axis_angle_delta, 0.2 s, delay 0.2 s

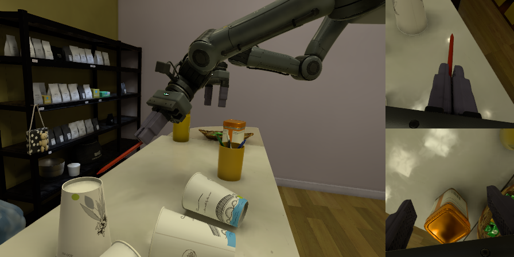R 518 -73 185, 1 10 -99, 62 -78 -7, 94. L 623 381 144, 41 59 -70, 83 -56 1, 6. Base. Camera 419 879 280, 18 -96 -21, -98 -20 6

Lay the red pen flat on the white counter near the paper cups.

right position: 0.0 0.0 0.0; rotation: 0.52 0.85 0.05 0.1
left position: 1.4 1.1 -1.2; rotation: 0.73 0.17 -0.67 0.8; gripper: 0.0
base: 0.0 0.0 0.0
